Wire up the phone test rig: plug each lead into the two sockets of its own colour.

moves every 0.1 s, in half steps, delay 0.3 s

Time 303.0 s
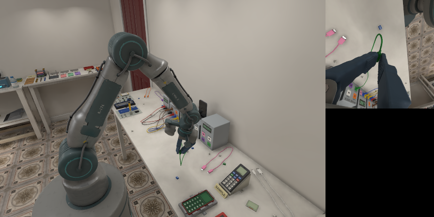C528 R517662435482597518404479518007e473525399

R520508476500552498500
R515506481498538498500
R507502491498522498500
hold
hold
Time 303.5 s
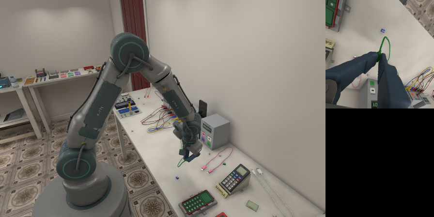C528 R526666426497597525438478575007e475525393

hold
hold
hold
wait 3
R509506527504504499500
R524516555508506501500
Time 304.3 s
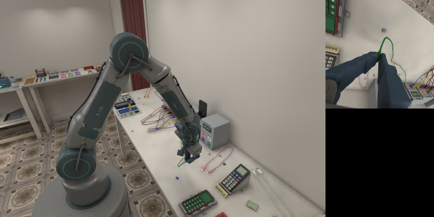C528 R527666424500597525445479581007e475525393

R536526579512510500500
R542530590516514497500
R545532600518516497500
R548534603518514497500
R550534603516512497500
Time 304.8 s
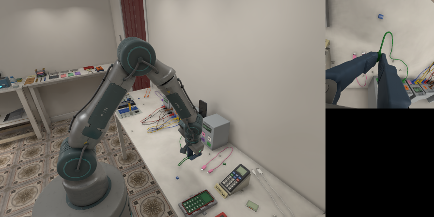C528 R533670436501595530450475583007e480529397

R551534597515508495500
R551534583513504496500
R548532567511502496500
R541526550
R530520535
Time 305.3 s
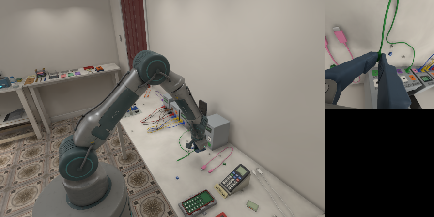C528 R545680461507591541457465583007e490542409

R517510519
hold
hold
hold
R498498498
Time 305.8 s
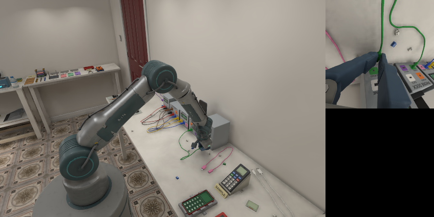C528 R553686471508589545457462582007e496552415

R507500505
R523500518
R530500523500502500500
R525498516
R514498508
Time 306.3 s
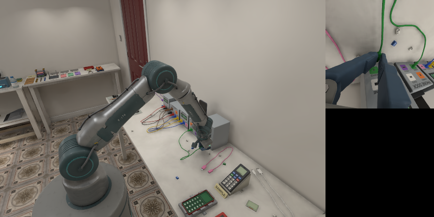C528 R554686471508589545457462582007e496553415

R509496505
R509498505
R514498508
R513498506
R509498503
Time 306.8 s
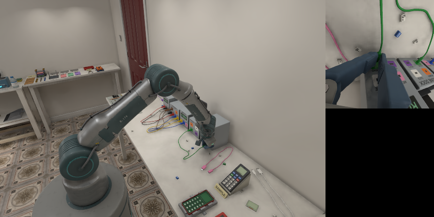C528 R560686475508589545458462583007e498556417

hold
hold
hold
R500498500500500502507
R496498499
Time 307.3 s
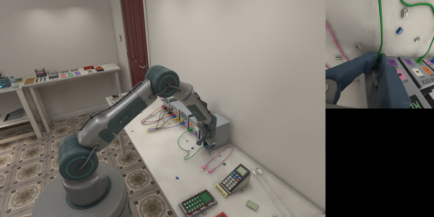C528 R561686476509589545457462582007e499558417

R496498499
hold
R494496499
R487498496496500501500
R469500483483500497500
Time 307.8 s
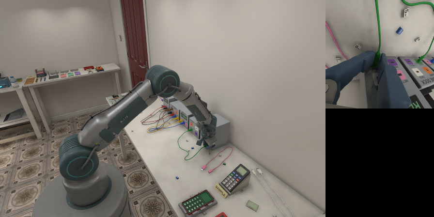C528 R561686476509589545457462582014e499558417

R453504474470502491500
R462512478463502486500
R482520487465502486500
R499516494476502492500
hold
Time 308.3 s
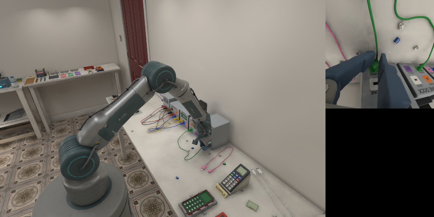C528 R555687472512594533457475587014e495554419

hold
hold
hold
hold
R500498498500500500494
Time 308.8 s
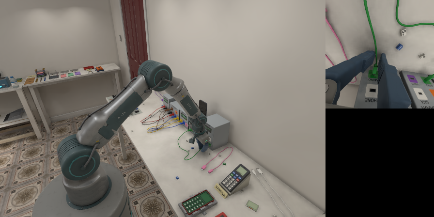C528 R555690471517596520457489590014e492554424

R502498498
R509496503
R513496506500498498500
R522492510
R526488512502500498500
R533484515
R533484515
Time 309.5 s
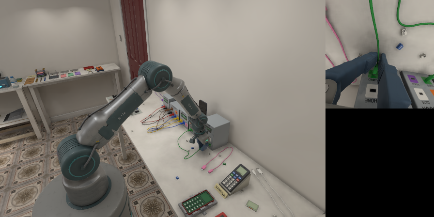C528 R555690472517597519457489589006e492555425

R535484516
hold
hold
R515490508505502491529
R500496502
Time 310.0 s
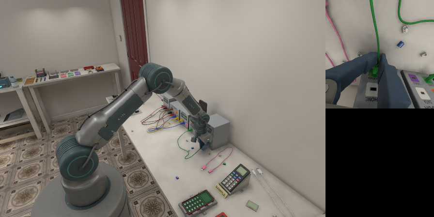C528 R556690472514597518456490589006e493557425

R494492499
R489486496
R478468490
R471452483
R468444481500504500500
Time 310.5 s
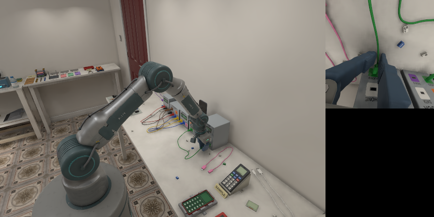C528 R556690472517597519457490590020e492556425

R471444483500512502500
R471444485502532502500
R471446485504552501500
R471450485504566499500
R471454485504570499500
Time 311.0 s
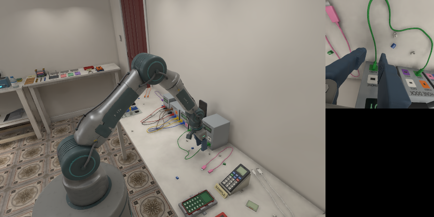C528 R550679469518596519460489591035e486545421

R473456486504572499500
R473460486504572499500
R471462485504574499500
R471468487504574497500
R483486495502572498500
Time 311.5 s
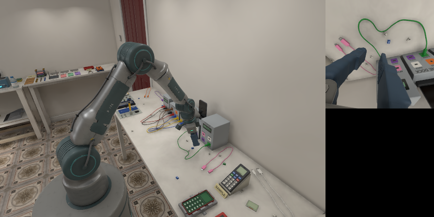C528 R543667466527596511511486598035e475535419

R497510505502572498500
R506528513502570498500
R505534515501568496500
R486518511501560496500
R466500504501550496500
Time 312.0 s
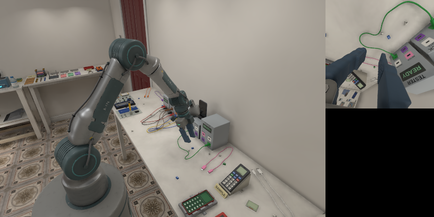C528 R539663464531595495566483573035e470533422

R455486498502534498500
R459484497502518500500
R475488496500506500500
hold
hold
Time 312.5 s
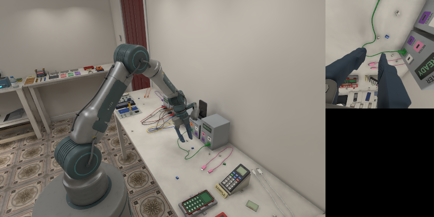C528 R534666467528594481592480534035e470538429

hold
hold
hold
hold
R499498496
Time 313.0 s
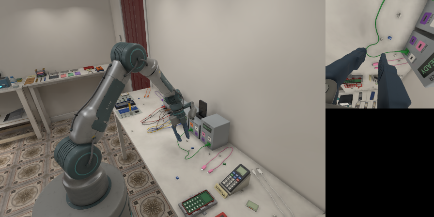C528 R531665467527594481593480532035e468537429

hold
hold
R499496496
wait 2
R500498498 B500501500
B500505500
B501512500
B501520500
B502526500
B502532500
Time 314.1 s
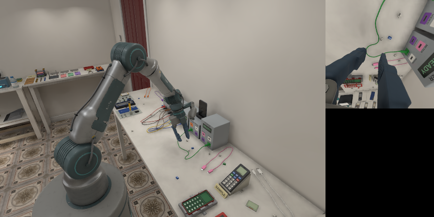C528 R531665467527594481593480532035e468537430

B503538500
B503545500
B503550501
B503555501
B504560500
